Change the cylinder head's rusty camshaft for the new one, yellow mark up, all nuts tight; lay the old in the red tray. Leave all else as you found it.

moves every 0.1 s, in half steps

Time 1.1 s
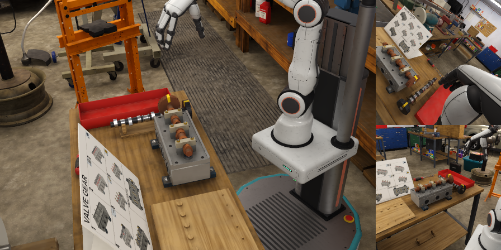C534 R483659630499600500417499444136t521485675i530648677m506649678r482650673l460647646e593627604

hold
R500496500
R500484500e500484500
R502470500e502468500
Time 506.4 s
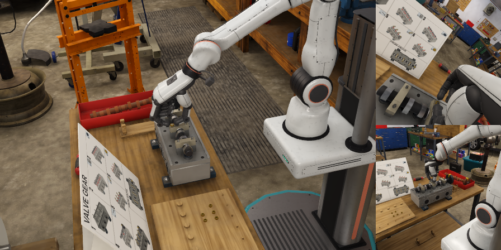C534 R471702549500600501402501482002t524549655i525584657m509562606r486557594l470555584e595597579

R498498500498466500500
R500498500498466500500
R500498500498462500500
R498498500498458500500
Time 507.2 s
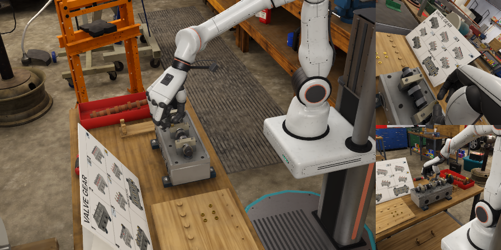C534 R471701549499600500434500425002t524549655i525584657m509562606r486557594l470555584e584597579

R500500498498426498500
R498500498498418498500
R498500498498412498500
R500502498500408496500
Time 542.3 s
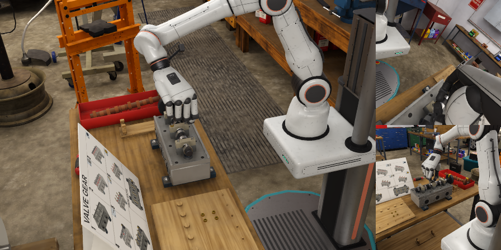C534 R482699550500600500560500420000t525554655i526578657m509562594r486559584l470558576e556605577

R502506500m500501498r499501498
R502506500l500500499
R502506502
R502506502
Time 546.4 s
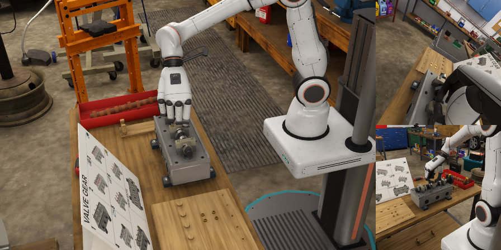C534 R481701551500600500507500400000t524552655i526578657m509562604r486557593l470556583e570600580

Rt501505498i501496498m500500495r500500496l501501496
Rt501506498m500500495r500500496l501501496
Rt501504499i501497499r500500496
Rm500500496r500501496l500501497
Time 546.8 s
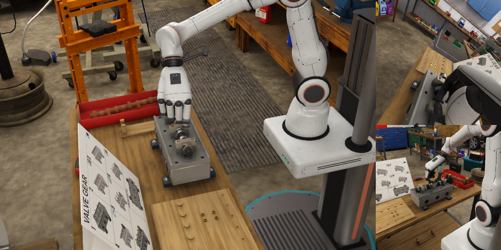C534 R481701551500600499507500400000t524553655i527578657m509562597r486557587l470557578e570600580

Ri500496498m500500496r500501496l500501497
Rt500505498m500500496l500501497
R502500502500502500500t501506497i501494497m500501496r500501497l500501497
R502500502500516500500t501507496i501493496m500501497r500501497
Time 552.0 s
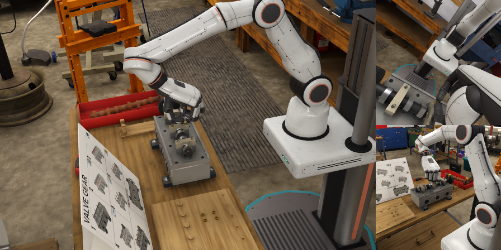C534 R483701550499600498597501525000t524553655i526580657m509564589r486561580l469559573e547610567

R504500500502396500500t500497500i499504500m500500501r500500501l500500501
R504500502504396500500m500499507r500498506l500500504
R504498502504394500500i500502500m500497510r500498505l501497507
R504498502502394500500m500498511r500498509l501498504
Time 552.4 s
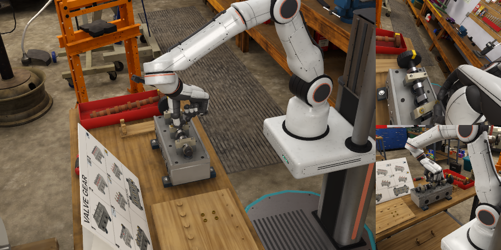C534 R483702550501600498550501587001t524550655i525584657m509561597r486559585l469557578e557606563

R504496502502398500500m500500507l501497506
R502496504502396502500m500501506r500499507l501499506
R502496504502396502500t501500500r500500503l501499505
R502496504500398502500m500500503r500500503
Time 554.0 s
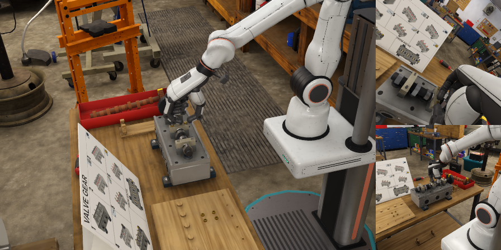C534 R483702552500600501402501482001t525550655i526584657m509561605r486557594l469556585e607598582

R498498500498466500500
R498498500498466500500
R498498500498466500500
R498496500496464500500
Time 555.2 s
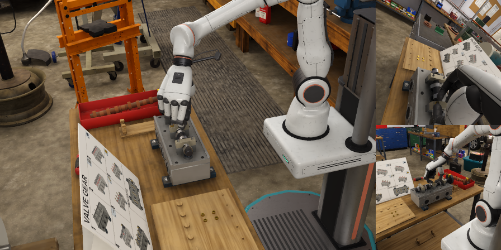C534 R482701551498600501475500403001t525550655i526584657m509561605r486557594l469556585e581598579

R500500498498402496500
R500500498500404496500
R500500498500438496500
R500500500500478496500
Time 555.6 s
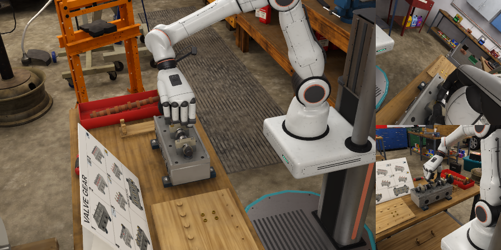C534 R481701550498600499539500408001t525550655i526584657m509561605r486557594l469556585e562602579

R502498502500496496500
hold
hold
R502500500500504500500t500502500i500497500
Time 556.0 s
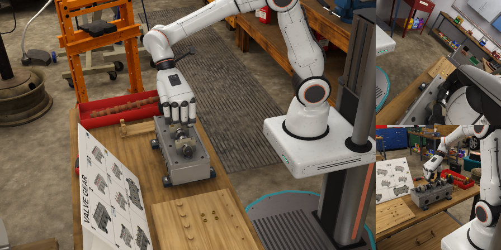C534 R482701551499600499539499408001t525550655i526584657m509561605r486557594l469556585e561603579

R502500500500506500500t500505500i501495500
R502498500500512500500i501495500
R502498502500520500500t500504500i501494500
R502498502500532500500t500498500i500495500
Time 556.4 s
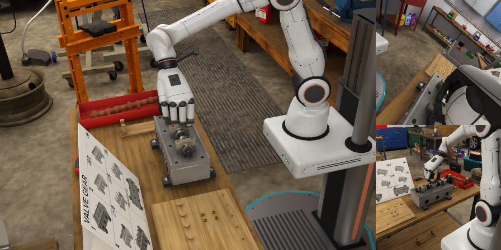C534 R481702551500600499528499404000t524553655i527579658m509562605r486557594l469556585e563602579

R502498502500546500500t500501499i500498499
R502500504500568502500t500503498i500497497m500500498r500501498l501500498
R500500506500588502500t501505498i501496497m500500496r500501496l501500496
R502498506500592502500r500500496
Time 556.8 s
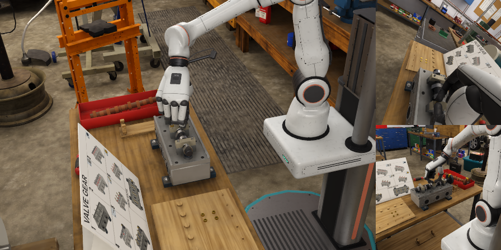C534 R481702551502600500473500404000t524553654i526578657m509562602r486558591l470556582e576598580

R502498504502586504500m500500496r500501496l500501497
R504498502502576504500l500501498
R504498502500566504500t500505498i500495498m500500497r499501497l500501498
R504498502500558504500t501506498i501494497m500501497l500501498
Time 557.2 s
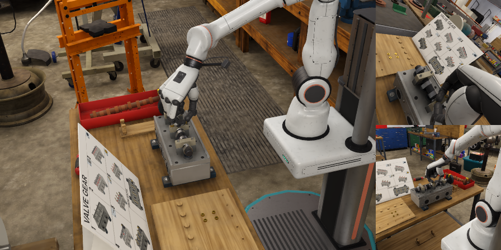C534 R482702552501600499426501433000t524553654i526578657m509562598r486558587l469557579e595597579

R504498502502550504500i501493497m500501497r500501497l500501498
R504498500502546504500t501507497m500501497r500501497l501500498
R504498500502542502500
R502500500502536502500t501508496i501491495m500500497r500501498l501500498
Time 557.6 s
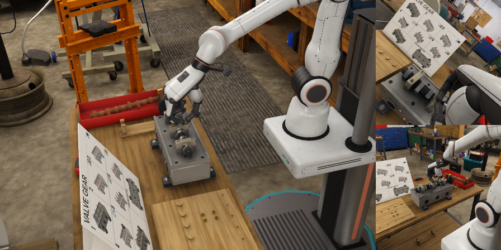C534 R482702552501600499408500461000t524554655i526578657m509563595r486559584l470557577e604597580

R502500500502534502500
R504500500502534500500t502509496i502490495m500500497r500501497l500501498
R502500502502534500500
R502500502502534500500t502510495i502489494m500501497r499501497l500501498
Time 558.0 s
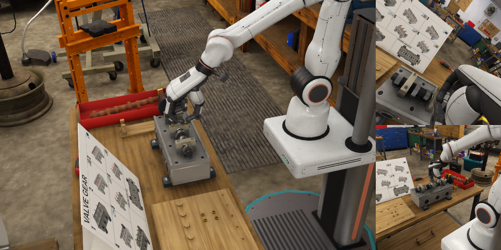C534 R482702552501600500401501487000t524554655i526578658m509563592r486560582l469558575e607598582

R502500500502534502500
R502500500502538500500
R502498500500540500500t502511495m500500499r500501499l500501499
R502498500502546500500
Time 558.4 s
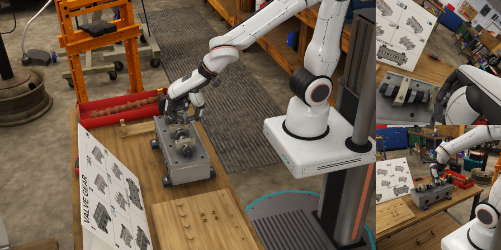C534 R482702552500600499401501516000t524554655i526578658m510564590r486561580l469559573e606598583

R504498500502554500500
R504500498502564500500
R504500498502574500500
R504502498502584498500
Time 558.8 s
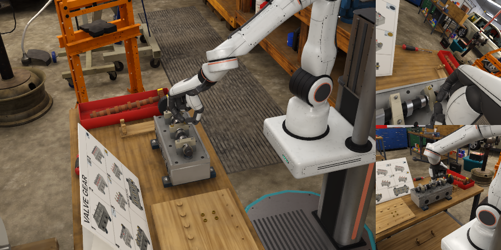C534 R483702552500600499418500557000t524554655i526578658m510564590r486561580l468560573e598597581

R504502496502590498500
R504502496502594498500
R504502494502600498500
R502502494500602496500
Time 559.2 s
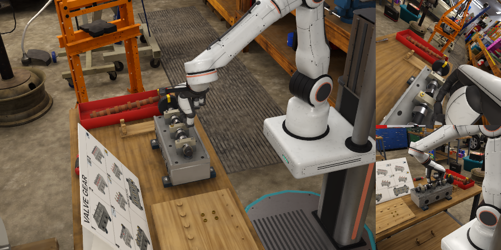C534 R484702551499600499485500599000t524554655i526578658m510564589r486561580l468560573e579598570

R502502494500606496500
R500502496500606498500
R500502496500608498500
R498502496498608498500
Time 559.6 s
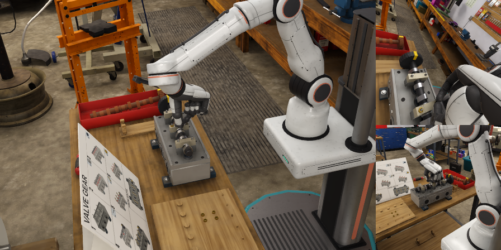C534 R483702551499600500562501579000t524554655i526578658m510564589r486561580l468560573e559605562

R498502498498606498500
R498500498498606498500
R498500498498606498500
R498502498498606500500
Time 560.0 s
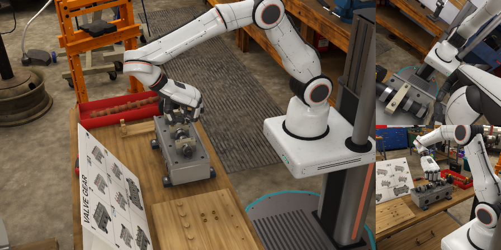C534 R483702550500600501600500509000t524554655i526578658m510564589r486561580l468560573e547611566

R498502500496604500500
R498502502496592502500
R500502502496554502500
hold
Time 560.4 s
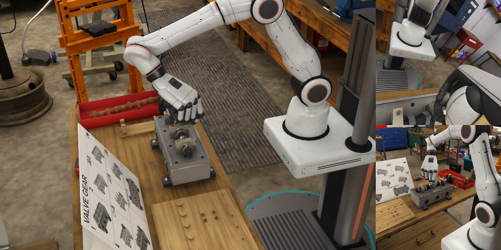C534 R482702550500600500590500456000t524554655i526578657m510564589r486561580l468560573e548609573

hold
R502498500500500500500
hold
hold
hold
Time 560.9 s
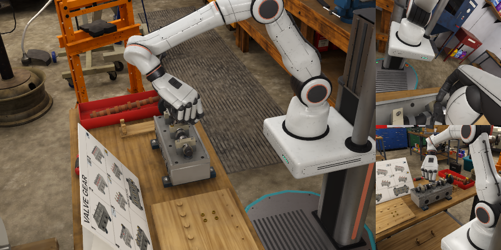C534 R482701550500600500590500456000t525554655i526578657m510564589r486561580l468560573e548609573

hold
R502500502498490500500t500506497i501494497
R502500502498476500500t500501500i500499500
R502500500500444502500t500499500i500501500
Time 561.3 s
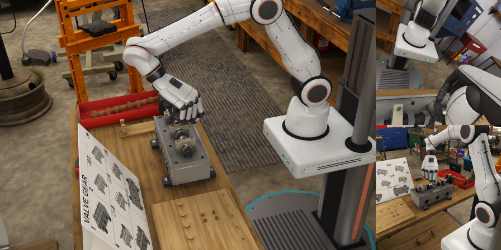C534 R482701550500600499595500469000t524554655i526578658m510564589r486561580l468560573e547610572

R504500500500412502500t500498500i500502500
R504500500502398500500t500497500i500503500
R504500502504394498500t500496500i499503500
R504500502504394498500i499504500
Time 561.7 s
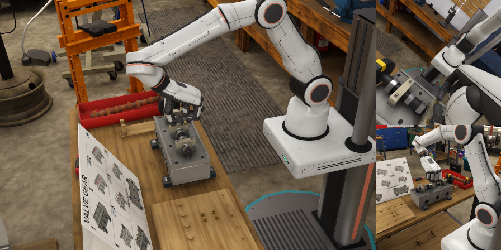C534 R483702550500600498590501543001t524550655i525582658m510564589r486561580l468560573e548610565

R504500502502394500500m500500501r500500501l500500501
R504498502502396500500m500499507r500498506l500499502
R504498504504394500500i500500499m499499508r500498505l501496505
R504498504504396502500m499500508r500495506l502495506
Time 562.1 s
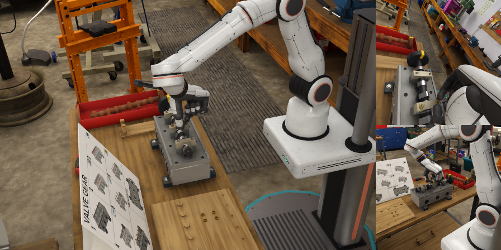C534 R483702551501600499532501595003t524549655i525584657m509563596r486559585l469557576e561604563

R504496504502396502500m500500504r500497505l501498507
R502496504500396502500m500500503r500498505l501500505
R502496504500400502500m500500503l500501504
R502496504500402502500m500500503r500500503
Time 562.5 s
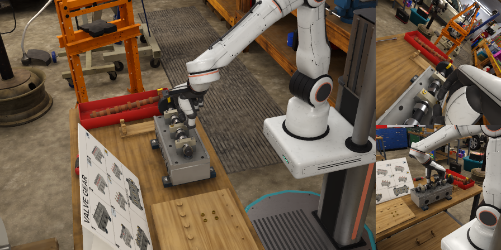C534 R483702551502600500457501590003t524549655i525584657m509562600r486556591l469556583e580598571

R500496504500406502500m500500503r500500503l501500502
R500496504498410502500m500500503r500501502
R498494504498414504500m500500503r500501502
R498494504498424504500m500500503
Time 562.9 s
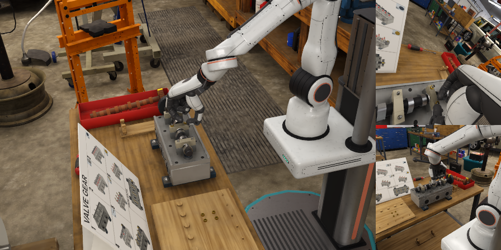C534 R483702552502600500410501544002t524549655i525584657m509562604r486557593l470556584e598597581

R500496504498434502500
R500498502498444502500
R498498502498452504500
R498498502498458502500
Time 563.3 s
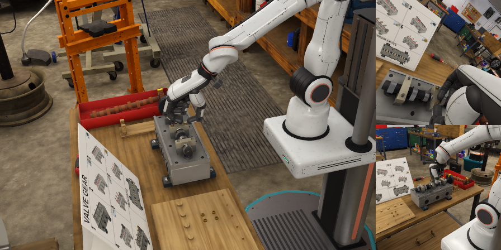C534 R482702552501600501400501504002t524549655i525584657m509562605r486557594l470556584e606598583

R500498502498462502500
R500498502498464502500
R500498502498466502500
R498498502498468500500
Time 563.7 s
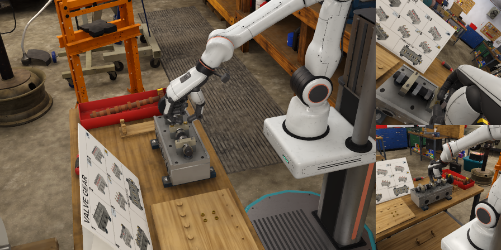C534 R482702552500600501403500477002t524549655i525584657m509562605r486557594l470556584e607598582

R498498502498468500500
R500500500498466500500
R500498500498462500500
R498498500498460500500
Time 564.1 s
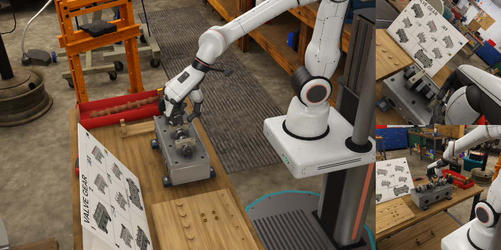C534 R482701552500600501413500451002t524549655i525584657m509562605r486557594l470556584e604597580

R498500500498456500500
R498500500498450500500
R500498500498444498500
R500498500498436498500
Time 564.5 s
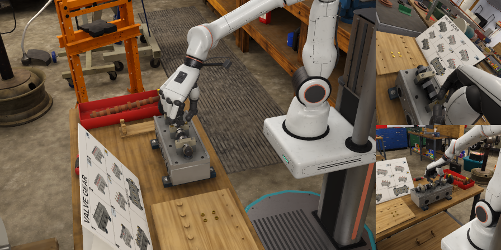C534 R482701551499600501439500421002t524549655i525584657m509562605r486557594l470556584e595597579

R500500500498428498500
R498502500498418498500
R498502500498408496500
R500502500500404496500
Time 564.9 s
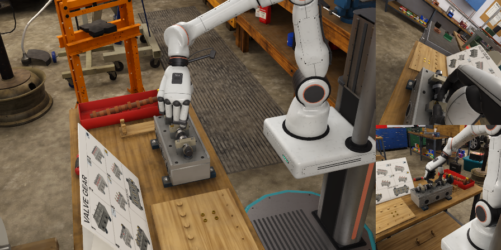C534 R481701551498600500499500400002t524549655i525584657m509562605r486557594l470556584e576598580

R502502498500402496500
R502500498500428496500
R500500500500470494500
hold
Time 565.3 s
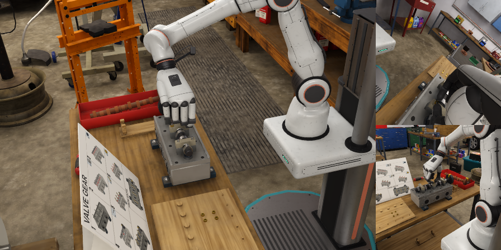C534 R481702551499600499540500408002t524549655i525584657m509562605r486557594l470556584e561603579

hold
hold
R502500500
Rt500504500i501496500
R502498500500504500500t500505500i501495500
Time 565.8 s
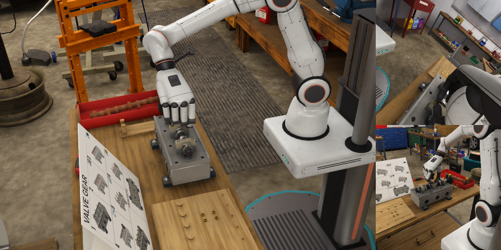C534 R481702550500600499539499408001t524550655i525584657m509562605r486557594l470556584e560603579

R502498502500508500500t500505500i501495500
R502498502500514500500t500504500i500495500
R502498502500522500500t500499500i500495500
R502498502500534502500t500502498i500497498r500500499
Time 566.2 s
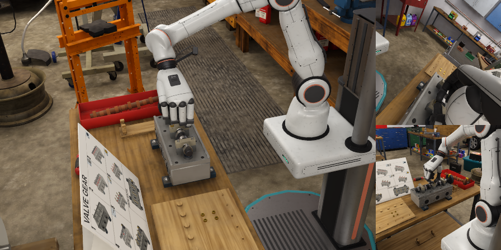C534 R481702551500600499529499404000t524553656i526579658m509562605r486557594l470556584e563602579

R502500504500548502500t501503497i501497497m500500497r500501497l500500498
R502500504500572502500t501505498i501496498m500500496r500500496l500500496
R502498504500590502500m500500495r500500496
R504498504500590502500t501506498i501495498m500500496r500501496l500501497
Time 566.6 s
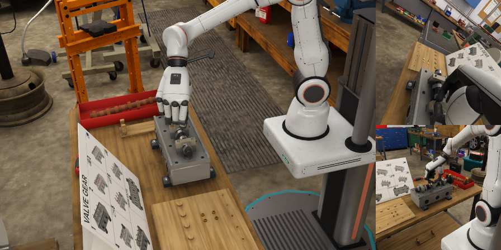C534 R481702551501600500478500402000t524553655i526578657m509562601r486557590l470556581e578598580

R504498504500584502500i501495497m500500496r500501497l500501497
R504498502500574504500t501507497i501494497m500500496r500501497l501501497
R504498502502564504500i501493497m500500496r500501497l501501497
R504498500502558504500t501508496i501493496r499501497
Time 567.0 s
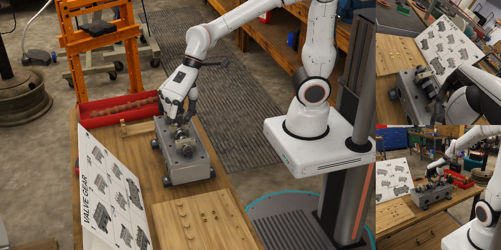C534 R481702552501600499429501430000t524554655i526578657m509562596r486558586l470557578e595597579

R504500500502550504500i501492496m500501497r499501497l500501498
R504500500502544502500t501509496r499501497l500500498
R504500500502540502500t502510495i502491495m500501497l500500498
R504500500502538502500
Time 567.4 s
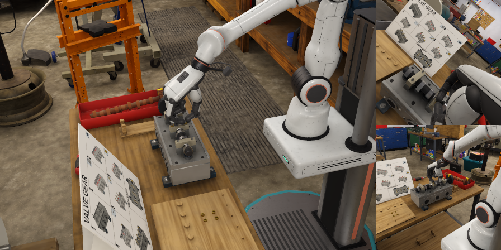C534 R482702552501600500409500459000t524554655i526578657m509563593r486559583l469558575e604597580

R504500500500534502500t502511495i502490494m500500498r500502498l500501498
R504500500500534500500
R502500500502534500500i502489494m500500498r500502498
R502500500502534500500
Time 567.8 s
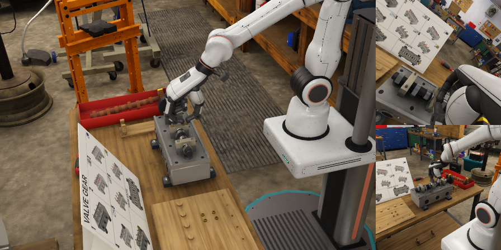C534 R482702552500600499401500485000t524554655i526578657m509563591r486561581l469559573e607598582

R502500500502534500500
R502500498502536500500
R502500498502540500500
R502500498502550500500
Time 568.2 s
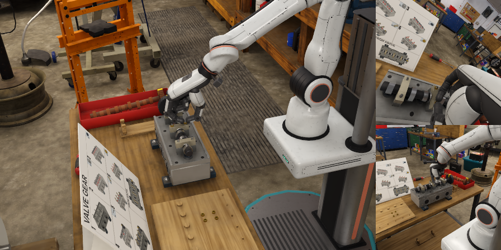C534 R482702552500600499401501514000t524554655i527578657m509563590r486561580l469559573e606598583

R502500498502556500500
R502500496502564500500
R504500496502576498500
R504500494502584498500
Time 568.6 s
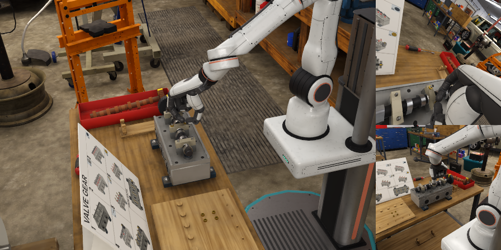C534 R483702552500600498420501559000t524554655i527578657m509563590r486561580l469559573e597597581

R502502494502590498500
R502502494502596498500
R502502494502600496500
R500502494502604496500
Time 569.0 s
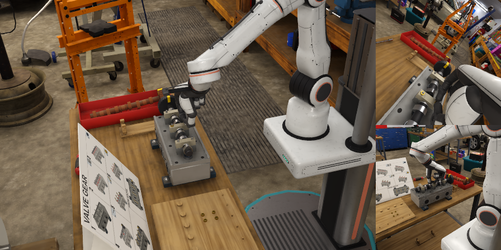C534 R484702552499600499479501598000t524555655i527579657m509563590r486561580l469559573e578598570

R500502494500606498500
R498502496500608498500
R498502498500606496500
R496502498498608498500
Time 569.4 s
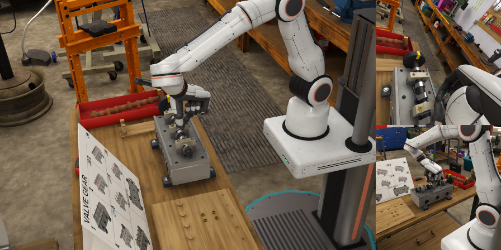C534 R484702550500600500556500583000t524555655i527578657m509563590r486561580l469559573e558606562

R496502498498608498500
R496500500498606498500
R496500500498606500500
R498502502498606500500
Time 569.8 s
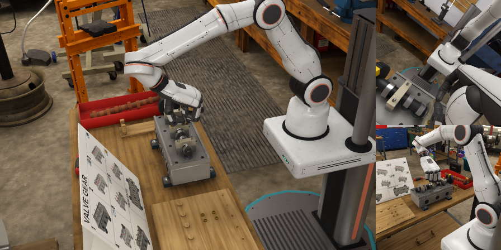C534 R483702550500600500599500515000t524555655i527579657m509563590r486561580l469559573e547611566

R498502504498604500500
R500502504496586500500
R502502504496546502500
hold
